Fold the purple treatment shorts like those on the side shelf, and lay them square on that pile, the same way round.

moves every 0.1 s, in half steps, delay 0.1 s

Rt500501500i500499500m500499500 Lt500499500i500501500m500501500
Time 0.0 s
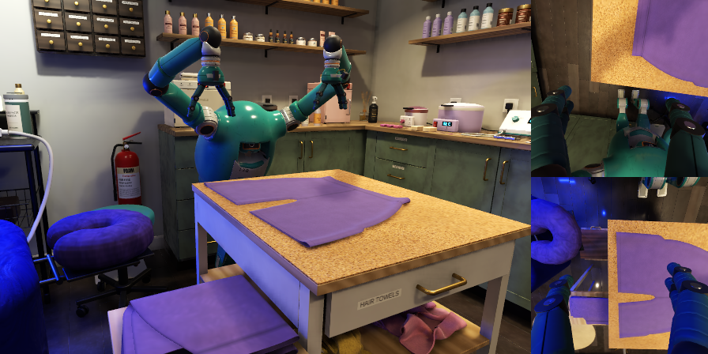C512 R455513554499600501585500553126t500425646i512574647m488574647e399489590 L566508618500600500415500447126t500575645i512426647m488426647e588479683

R500504500500496500500t500502501i500498501m500498501 L499504498500496500500t500497501i500502501m500502501
R499510502500490500500t500508503i500494502m500494502 L500512494500490500500t500492503i500506502m500506502
R499516502500484500500t500502500i500499500m500499500e493514496 L499518489500484500500t500498500i500501500m500501500
R499518502500482500500t500508502i500494502m500494502e494520492 L499520487500482500500t500492502i500506502m500506502
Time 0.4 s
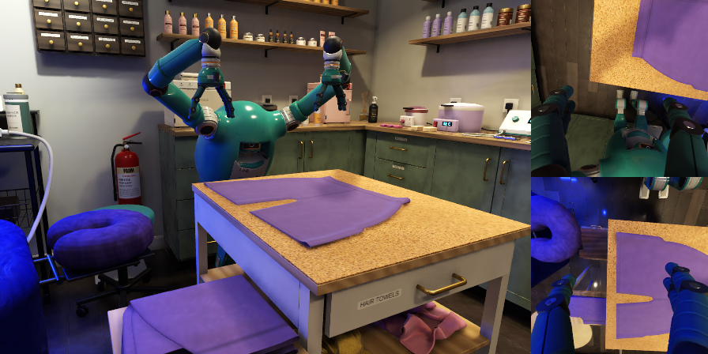C512 R455515555499600500582500557124t500430647i512570648m488570648e399489590 L566510617500600500418500443124t500570647i512429648m488429648e588479683

R499520502500480500500t500499498i500499499m500499499e494522490 L498522485500480500500t500500498i500501499m500501499
R499522502500478500500t500501499i500498499m500498499e494520492 L498524485500478500500t500499499i500502499m500502499
R499524502500476500500t500500498e491518496 L498526483500476500500t500500498i500501498m500501498
R499524502500476500500t500503499i500498499m500498499 L498528483500474500500t500497499i500502499m500502499
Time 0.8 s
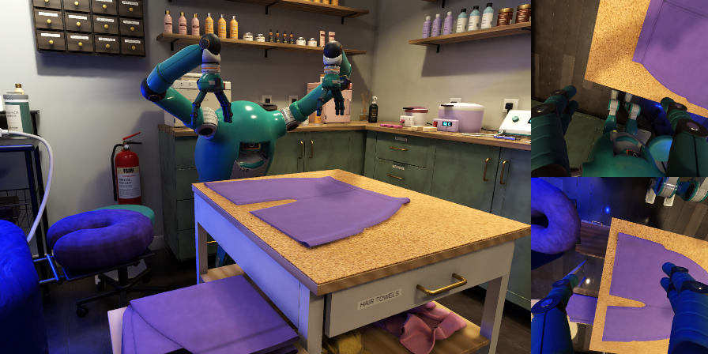C512 R455520555499600500570500571118t500432646i512567647m488567647e397495588 L565515614499600501429500429118t500568646i512433647m488433647e588480681

R499526502500474500500t500503499i500497499m500497499 L499530481500474500500i500504500m500504500
R501528502500472500500t500504500i500496500m500496500 L497532481498472499500t500497500i500505500m500505500
R499530504500470500500t500503500i500496500m500496500 L497532481498470499500t500497500i500505500m500505500
R499530504500470500500t500503500i500495500m500495500 L497532481500470500500t500497500i500504500m500504500
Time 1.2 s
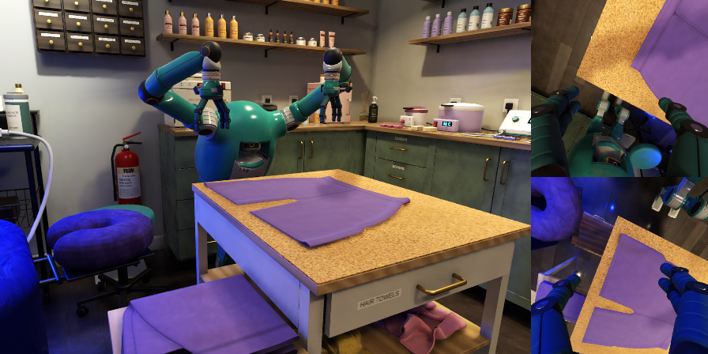C512 R455525556499600500556500583111t500436646i512564647m488564647e395496588 L565521610500600500444500417110t500564646i512437647m488437647e588481679

R499530504500470500500 L497534479500470500500i500504500m500504500
R499530502500470500500t500503500i500496500m500496500 L498534477500470500500t500498500i500504500m500504500
R499530502500468500500i500496500m500496500 L497534479500470500500t500497500i500504500m500504500
R499530504500468500500t500504500i500495500m500495500 L497536479500468500500t500496500i500505500m500505500
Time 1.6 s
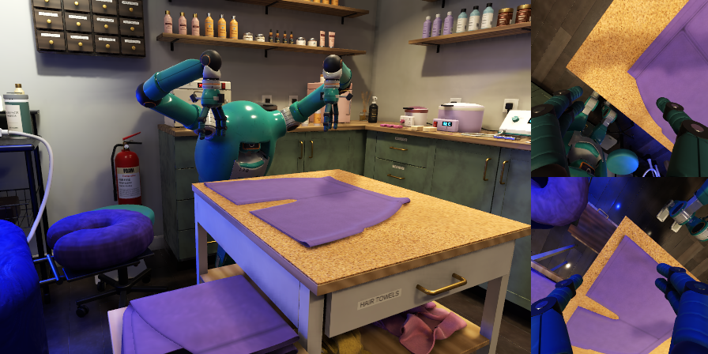C512 R455533556499600500533500594101t500440646i512558647m488558647e393500588 L564530605500600501467501406101t500561646i512443647m488443647e587484675

R501532504500468500500i500495500m500495500 L497536479498468499500i500505500m500505500e493504486
R499532504500468500500t500504500i500495500m500495500 L497534479498468499500t500496500i500505500m500505500e493504488
R499532504500468500500t500505500i500495500m500495500 L497534479500468500500i500505500m500505500e492506483
R499532504500468500500t500504500i500495500m500495500 L497536479500468500500t500496500i500505500m500505500
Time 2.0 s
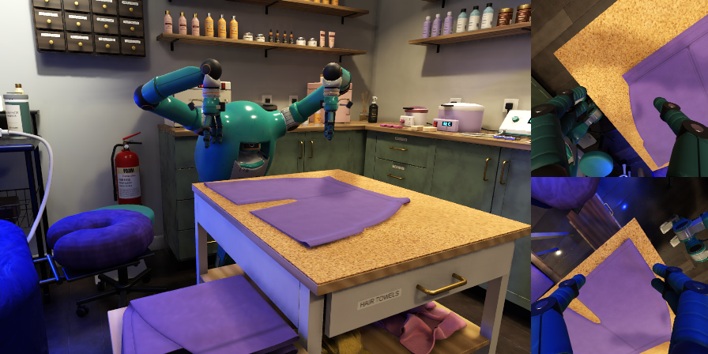C512 R455539557499600500512500599092t500443646i512553647m488553647e391501589 L564536601500600500488500401092t500557646i512448647m488448647e586485673

R499532502500468500500t500505500i500495500m500495500 L498534477498468501500t500497500i500505500m500505500
R499530502500470500500i500495500m500495500 L497534479500470500500t500495500i500504500m500504500
R501528502500470500500t500503500i500495500m500495500 L497534479500470500500t500495500i500501500m500501500
R499528504500472500500t500504500i500496500m500496500 L497532479500470500500t500492500i500506500m500506500
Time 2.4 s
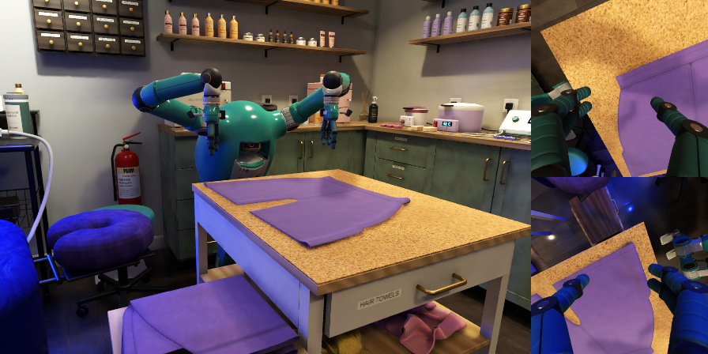C512 R455546558499600500486500599080t500449646i512546647m488546647e389504589 L563545596500600500514500401082t500551646i512453647m488453647e584488667

R499528504501472498500t500501500i500499500m500499500 L499532481500472500500t500498500i500504500m500504500
R499528504501472498500t500507500i500494500m500494500 L496530482498474499500t500496500i500505500m500505500
R499526502500474500500t500503500i500496500m500496500 L496528482498474499500i500505500m500505500
R499524502500478500500t500505500i500495500m500495500 L498526483500476500500t500496500
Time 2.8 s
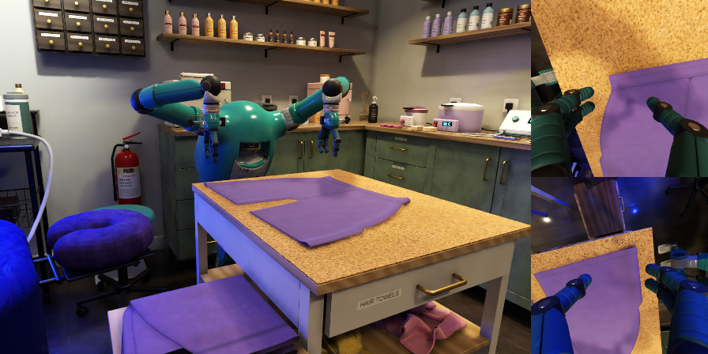C512 R455552559500600500468500595072t500453646i512543647m488543647e388505589 L563551592500600500532500405073t500547646i512457647m488457647e583489665

R499522502500478500500t500500499i500499500m500499500 L500524485500478500500t500492500i500505500m500505500
R499520502498480499500t500507499i500493499m500493499 L497522487500480500500t500494500i500505500m500505500
R501518502498482499500t500504500i500496500m500496500 L497520487500482500500t500497500
R499516502500484500500t500505500i500495500m500495500 L499518487500484500500t500495500i500503500m500503500
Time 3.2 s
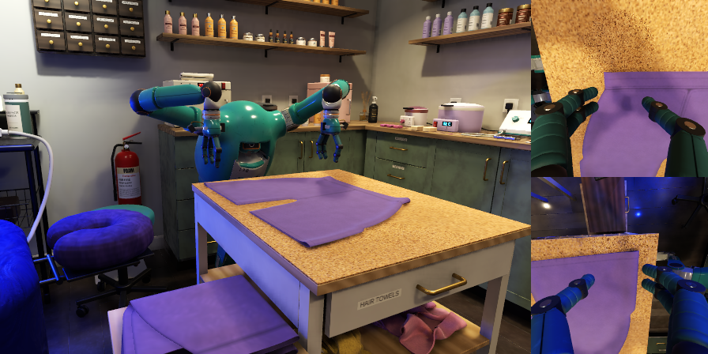C512 R455557559500600500452500588061t500459645i512537646m488537646e386506590 L562556589500600500548500412060t500540646i512464647m488464647e581492661

R500510500500488500500t500505500 L500514492500488500500t500493499i500505499m500505499
R500504500t500505500 Lt500485497i500511498m500511498
Rt500506500i500495500m500495500 Lt500497500i500503500m500503500
Rt500512498i500490498m500490498 Lt500503501i500497501m500497501
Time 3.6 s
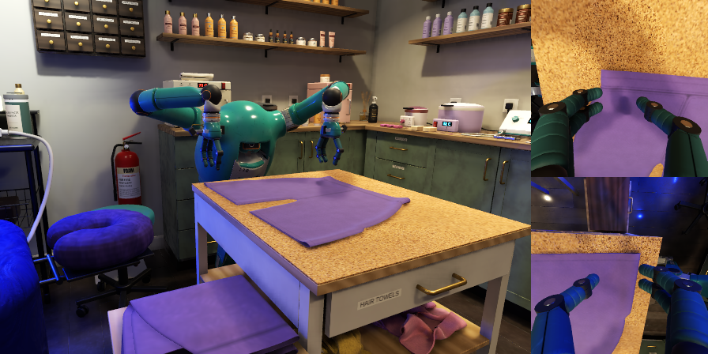C512 R455558559500600500447500585054t500463645i512534646m488534646e386507590 L562558587500600501553500415042t500530644i512471645m488471645e580493659

Rt500500501i500501500m500501500
Rt500497501
R500510500 L500508500
R504524501 L499522502
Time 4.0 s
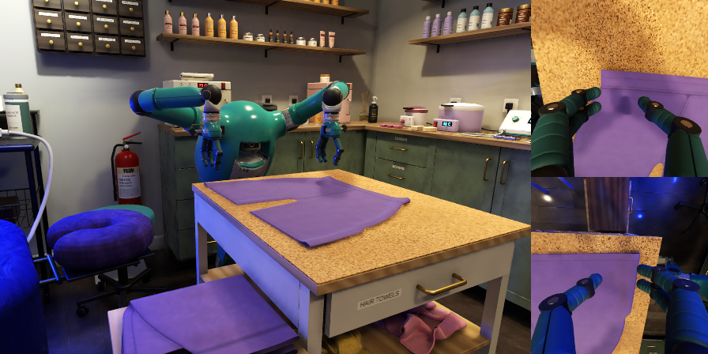C512 R455558559500600500447501585050t500466646i512533646m488533646e386507590 L562558587500600500553500415052t500535646i512466647m488466647e580493660

R506538502 L499538502e504508501
R506544502502500501500e505500497 L498546501498500499500e504510499
R506542502 L498542501e507514498
R506536502 L499538502e507514498
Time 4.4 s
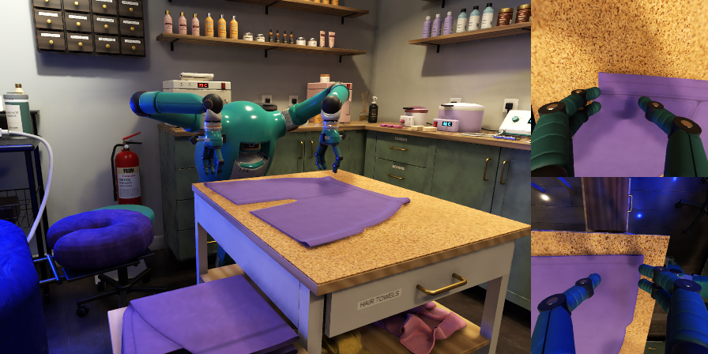C512 R456567560500600501447500585053t500465646i512534646m488534646e387507589 L562567588501600500553500415052t500535646i512466647m488466647e581496659

R504528501 L500526500499500502500e503508497
R502512501 L498512499e502506499
Le500500500
hold
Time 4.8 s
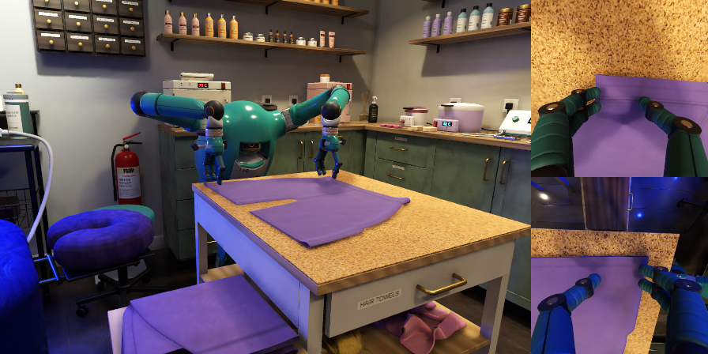C512 R456571560500600501447499585053t500465646i512534646m488534646e387507589 L562571588500600500553500415052t500535646i512466647m488466647e582497659

L500498500
hold
R500504500 L500502500
R500506500 L500506500
R500508500 L500510500
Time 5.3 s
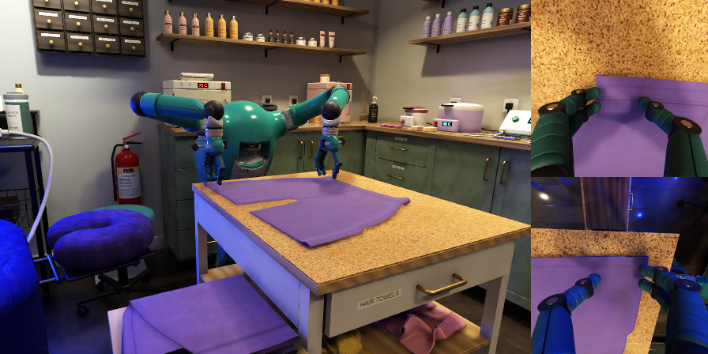C512 R456571560500600501447500585053t500465646i512534646m488534646e387508589 L562571588500600499553500415052t500535646i512466647m488466647e582497659

R500510500 L500510500
R500510500 L500510500
R501508498 L500508500
R501508498 L500508500
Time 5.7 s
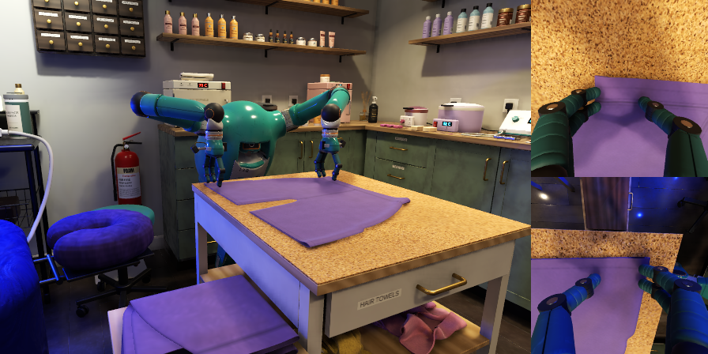C512 R456573560500600501447499585053t500465646i512534646m488534646e388508588 L562573588500600500553500415052t500535646i512466647m488466647e582498658

R500510500 L500510500
R500510500 L500510500
R498510499 L500510500
R500500500 L500500500
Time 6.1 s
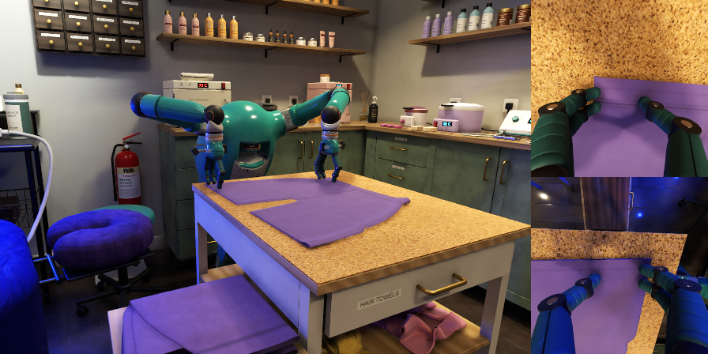C512 R456575560500600501447500585053t500465646i512534646m488534646e388508588 L562575588500600499553500415052t500535646i512466647m488466647e582499658

hold
Li500499500m500499500
hold
hold
hold
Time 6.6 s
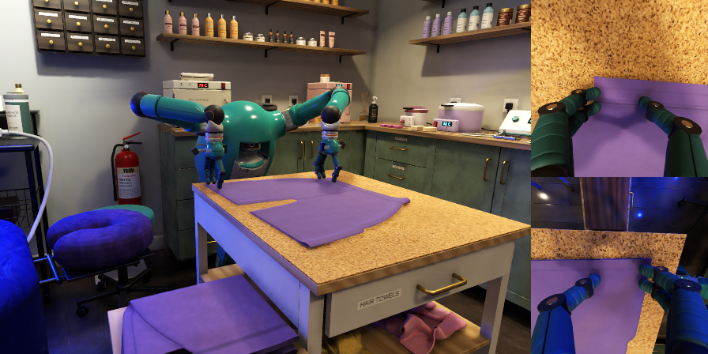C512 R456575560500600501447500585053t500465646i512534646m488534646e388508588 L562575588500600499553500415053t500535646i512466647m488466647e582498658

hold
R498504499 L500504500
hold
R500504500i500500501 L500506500
R500506500m500500501
Rt500500499
Rt500502499i500499500m500499500 Lt500498500i500501500m500501500
Rt500507499i500495499m500495499 L501508498t500493499i500505500m500505500
Rt500512498i500492498m500492498 Lt500488498i500508499m500508499
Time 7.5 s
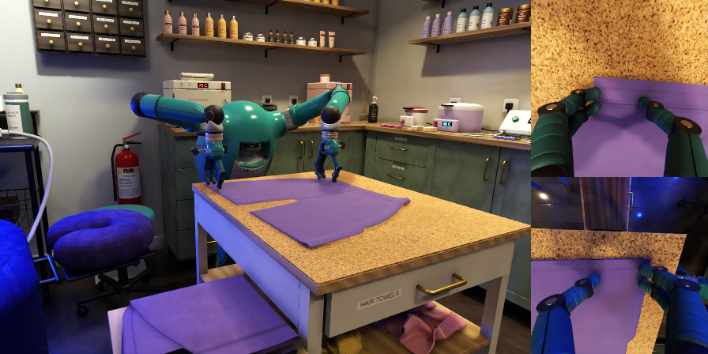C512 R456575560500600501447499585051t500465645i512534646m488533647e388508588 L562575588500600499553500415052t500535646i512466646m488466646e582499658

R501506498t500512498i500491499m500491499 Lt500488498i500509499m500509499
Rt500512498i500490499m500491499 Lt500487497i500510498m500511498
Rt500507499i500493500 L502506501t500492498i500507499m500508499
R500506500t500503500i500496500m500496500 Lt500497500i500504500m500504500
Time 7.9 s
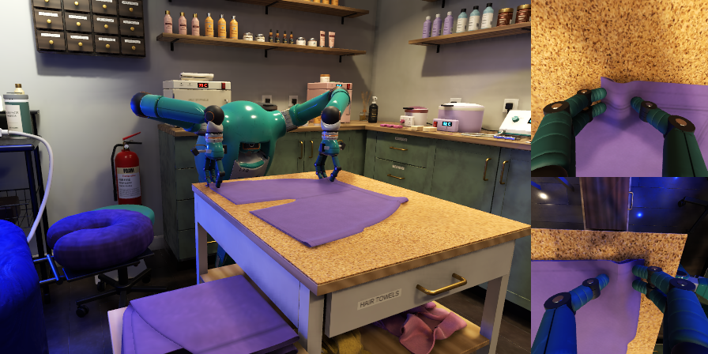C512 R456575560500600501447499585029t500478643i512524645m488524645e388508588 L562575588500600499553500415030t500522643i512476645m488476645e582499658

Rt500500501m500498501 L502506501t500500501i500501501
Rt500499501i500500501m500500501 Lt500501501m500500501
R499506498t500498501 L502508501t500501501i500499501
Rt500498501i500501501 Lt500502501
Rt500496501i500503501m500502501 Lt500503501i500497501m500498501
Rt500494501i500505501m500505501 L502508501t500506501i500495501m500496501
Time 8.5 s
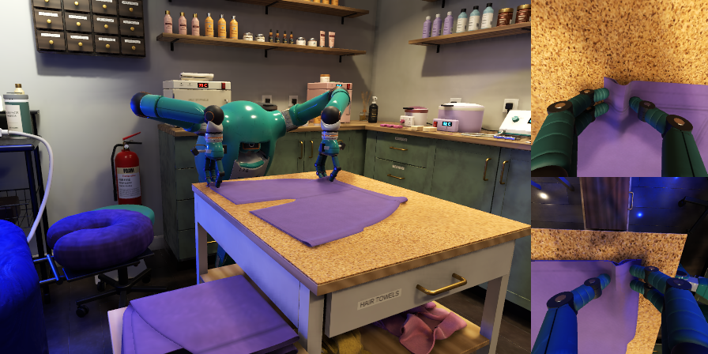C512 R456575560500600501447500585027t500478644i512522645m488522645e388508588 L562575588500600499553499415028t500522644i512478645m488478645e582499658

Rt500493501i500506501m500506501 Lt500507501i500494501m500495501
Rt500493501i500506501 Lt500507501m500494501
R500506500t500494502i500506502m500506502 Lt500506501i500495501m500494501
Rt500499501i500501501m500501501 Lt500501501i500499501m500499501
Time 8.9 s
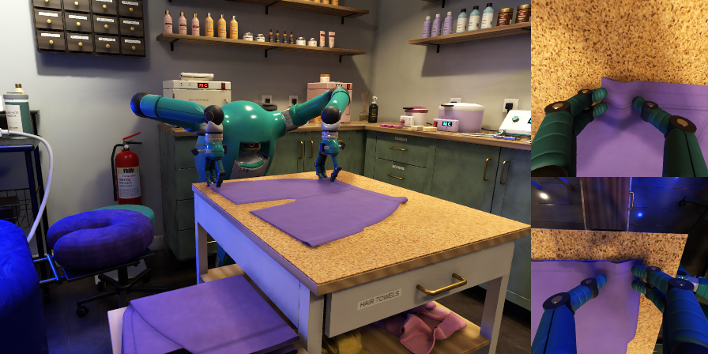C512 R456575560500600501447500585035t500473645i512525645m488525646e388508588 L562575588500600499553499415036t500527644i512475646m488475646e582499658

Rt500505499i500497500m500497500 Lt500495500i500503500m500503500
Rt500510498i500494499m500493499 L502506501t500490498i500507499m500508499
Rt500510498i500493499 Lt500487496i500510498m500510498
Rt500511497i500491498m500491498 Lt500486495i500511497m500512497
Rt500507498 L500506500t500491498i500507499m500508499
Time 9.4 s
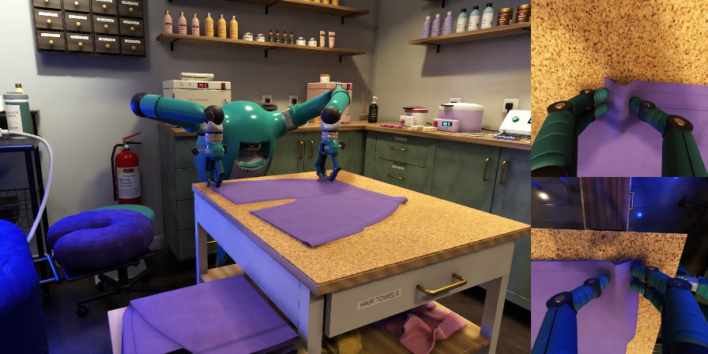C512 R456575560500600501447500585023t500480644i512520645m488520645e388508588 L562575588500600499553500415020t500518642i512481644m488481645e582499658

Rt500503500i500497500m500497500 L500506500t500497501i500502501m500504500
Rt500499501i500500501m500500501 Lt500502502m500500501
R501504498t500497502i500502502 L502506501t500503502m500499501
R499506498m500502502 L502508499t500503502i500498502m500499502
Rt500497502 Lt500504502i500497502m500498502
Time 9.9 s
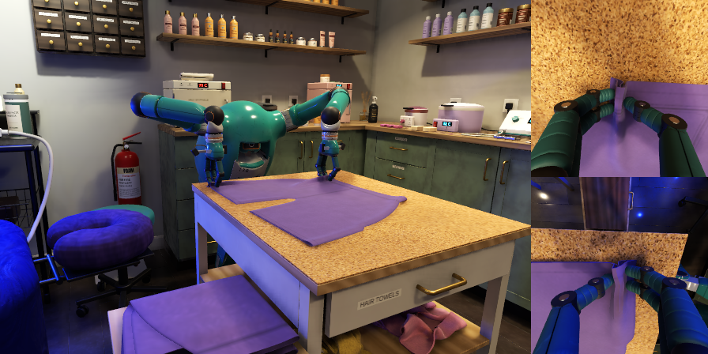C512 R456575560500600501447500585016t500483644i512516645m488516645e388508588 L562575588500600499553499415014t500516643i512485645m488485645e582499658

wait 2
Rt500497501i500504502m500503502 L502508501t500504501i500496501m500497501
Rt500496501i500505502m500505502 Lt500506502i500494501m500494501
Rt500495501i500505502m500505501 Lt500506502
R498508499499500502500i500506502m500506502 L500508500t500506502i500494502m500493502
Rt500496501i500507502 L500508500t500506502i500494502
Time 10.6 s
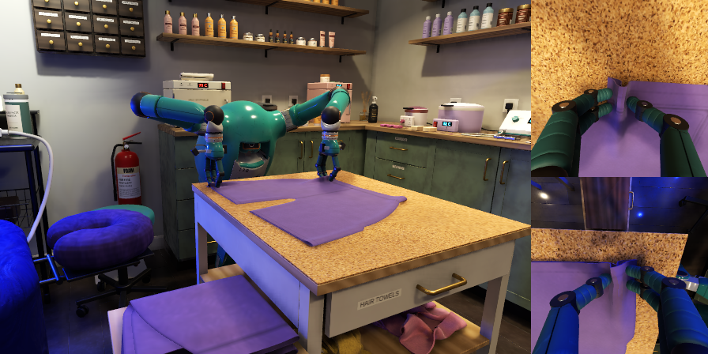C512 R456575560500600500447500585021t500479645i512517645m488517645e388508588 L562575588500600499553499415020t500519644i512482645m488482646e582499658

R500506500t500501500i500502501m500502501 Lt500501501i500498501m500498501
Rt500505499i500498500m500499500 Lt500496500i500502500m500502500
Rt500508498i500495499m500496499 L500508500t500493498i500505499m500505499
Ri500496499 Lt500492498i500506499m500506499
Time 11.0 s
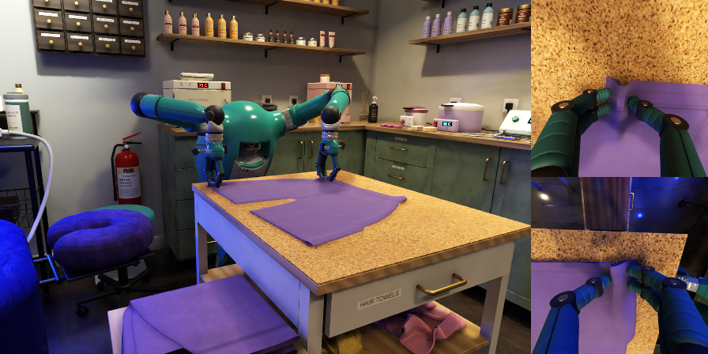C512 R456575560500600500447500585017t500483644i512516645m488517645e388508588 L562575588500600499553499415018t500517644i512482646m488482646e582499658

Rt500508498i500494499m500494499 Lt500490497i500508498m500508498
R499506498t500508498i500494499m500494499 Lt500492497i500507498m500507498
Rt500506498 Lt500495498i500504499m500505499
Rt500503499i500497500m500497500 Lt500498500i500502500m500502500
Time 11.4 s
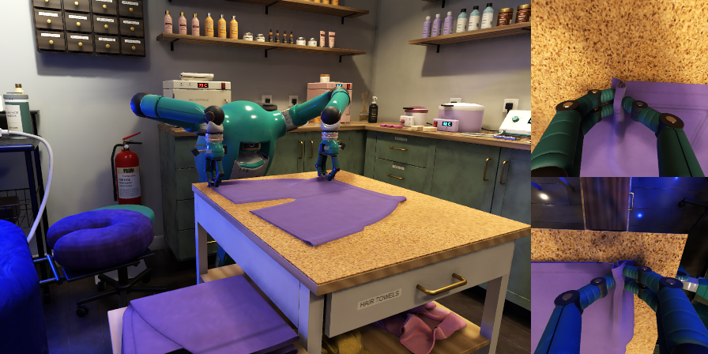C512 R456575560500600500447500585009t500487644i512512645m488514645e388508588 L562575588500600499553500415007t500511643i512488644m488488645e582499658

Rt500501500i500499501 Lt500501501i500500501m500500501
R500508500t500500501i500501501m500499501 L502508499t500501501i500499501m500499501
Rt500503499i500499500m500497500 Lt500499500i500501500m500502500
R499506498t500504499i500498500m500496500 L502508501t500498500i500502500
Rt500508497i500495499m500494499 Lt500494498i500505499m500505499
R501508498t500513494i500491497m500490496 Lt500488495i500509497m500510497
Rt500518491i500487494m500485494 Lt500483492i500514495m500514495
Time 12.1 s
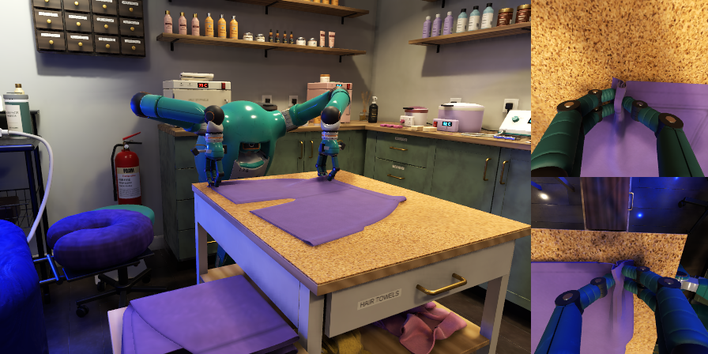C512 R456575560500600500447500585008t500487644i512511645m488513646e388508588 L562575588500600499553500415007t500512644i512488645m488488645e582499658

R499506498t500519491i500487494m500484494 Lt500482491i500514494m500514494
Li500514494
R498506499i500488495 Lt500482491m500513494
Rm500488495 L502506501
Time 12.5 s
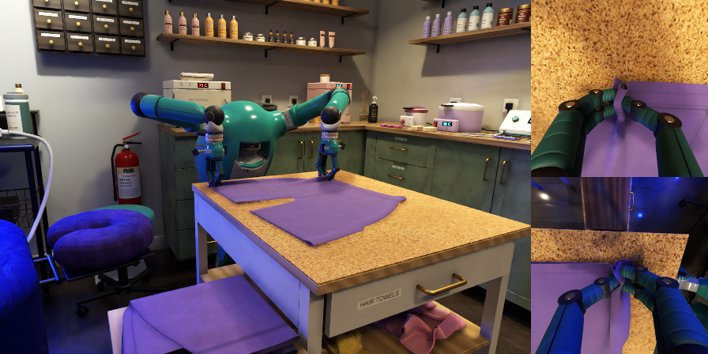C512 R456575560500600500447500585000t500492642i512508644m488508644e388508588 L562575588500600499553499415003t500510643i512489645m488491645e582499658

Rt500515492
L502508501
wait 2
R497498503 L501500504
R496490509 L499492510502500499500
R495482511i500487495 L498484514
R494478515 L496478515i500514494
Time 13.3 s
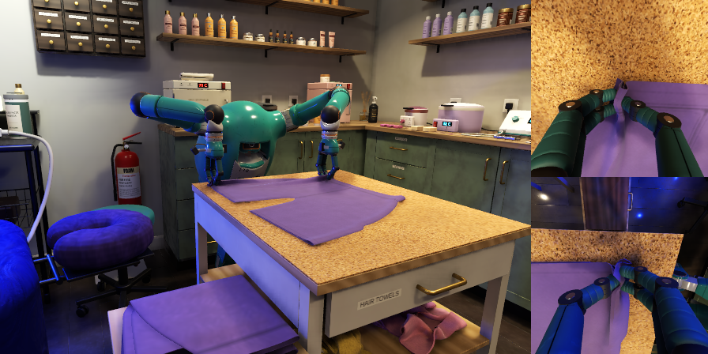C512 R456574561500600500447499585000t500492642i512508644m488507644e387508589 L561574589500600500553500415003t500510643i512490645m488491645e582498659

R494480521 L494482521
R493488527t500516492m500488495 L492488529
R491492533i500487494 L491492533
R490492537 L490496537
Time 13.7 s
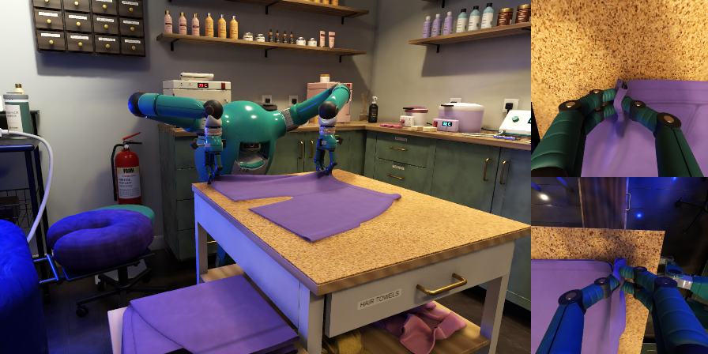C512 R454570567500600500447500585000t500493642i512507645m488507645e384508591 L560570595500600500553500415003t500509643i512490645m488491645e585494663

R490494539m500487494 L490496539
R490494539i500486494 L492496539
R488494538 L492496539
R490494539 L490496539
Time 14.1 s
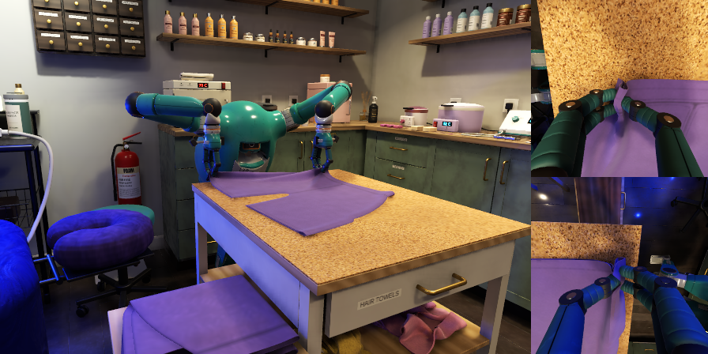C512 R452569574500600500447500585000t500493643i512507645m488507645e381509594 L558570603500600500553500415003t500509643i512490645m488491645e587492668

R490494539t500517491 L490494539
R490494539 L490496537e506484522
R488494536 L491496535e506486522
R491496533i500486493 L491496535e511498520
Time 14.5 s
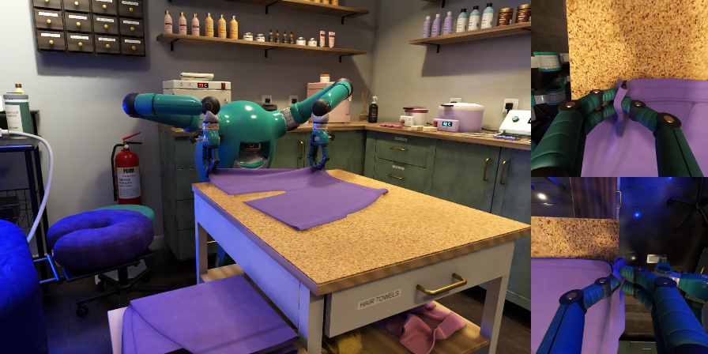C512 R449568584500600500447500585000t500493643i512507645m488507645e376509598 L555569612500600500553500415003t500509643i512490645m488491645e590489674

R492496529 L492496531e518508519
R492496529 L495496528e514506516
R493496525 L495498526e510502515
R492496521 L494498521
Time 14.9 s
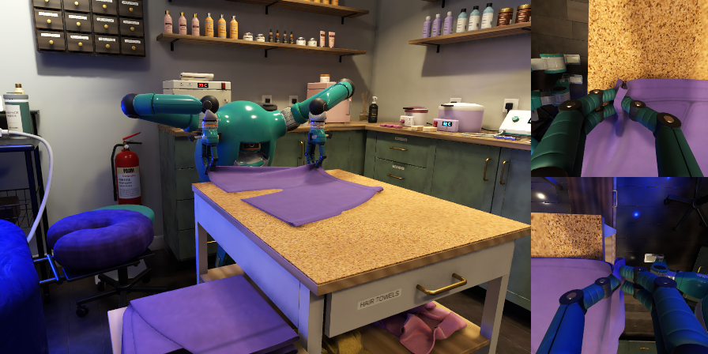C512 R448567590500600500447500585000t500493643i512507645m488507645e374510600 L553568618500600500553500415003t500509643i512490645m488491645e593490678

R495498511 L497498512
hold
hold
hold
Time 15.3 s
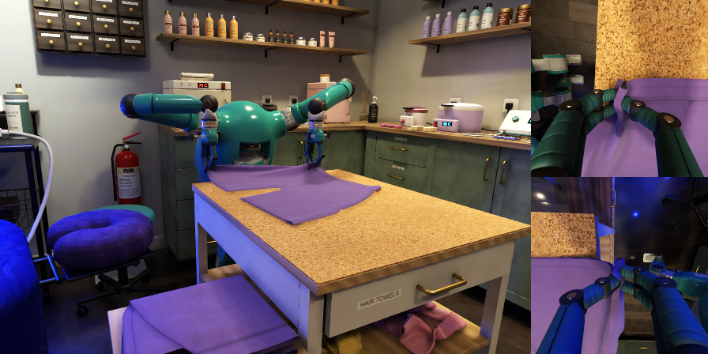C512 R447566591500600500447500585000t500493643i512507645m488507645e373510601 L553568619500600500553500415003t500509643i512490645m488491645e593489679

hold
hold
R503480497499500498500 L500492500
R506460493495500495500 L501482498e504504501
R506450491493500494500 L503474495e506508502
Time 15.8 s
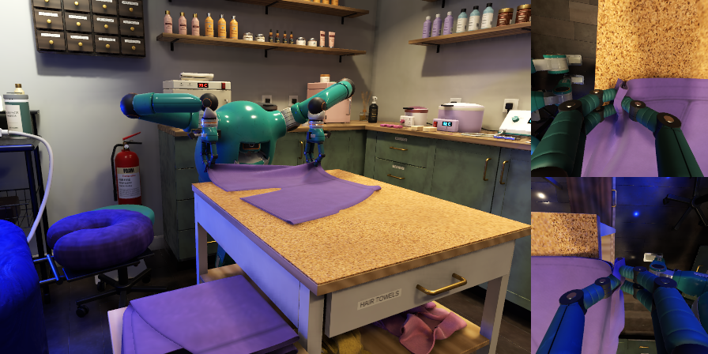C512 R448562590501600499447502585000t500493643i512507645m488507645e373510601 L553566619500600500553500415003t500509643i512490645m488491645e593490679

R507444489493500496500 L506472493e504506501
R510438486493500496500 L507470489
R513434481493500496500m500487494 L507470487
R517430474491500496500 L508468486
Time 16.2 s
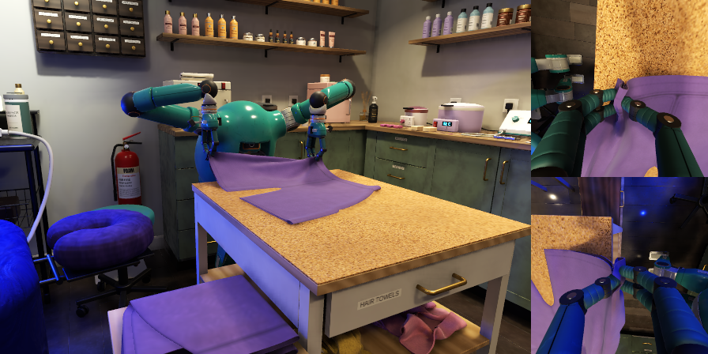C512 R450549587505600493447508585000t500493643i512508645m488507645e375508600 L554560617500600500553500415003t500509643i512490645m488491645e594490679

R520430470491500496500 L510468484
R522430464491500494500 L511468480
R525432459491500494500 L512468478
R529434454489500493500 L515470475
